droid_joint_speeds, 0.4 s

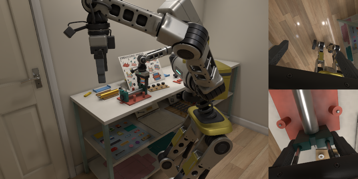R joints 73 111 -86 121 -91 77 -25, 244 -477 78, 0 0 -100, 57 -82 0, 79. L joints -33 146 50 59 130 -111 16, 458 316 442, 0 0 -100, 0 -100 0, 110. Torso joints 371. Base. Camera 398 914 622, -6 -92 -38, -100 8 -5

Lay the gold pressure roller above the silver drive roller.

[0.00, -0.01, 0.02, -0.01, 0.01, 0.02, 0.00, 0.14, 0.00, 0.00, 0.00, 0.00, 0.00, 0.00, 0.00, 0.00, 0.000, 0.000, 0.000, 0.000]
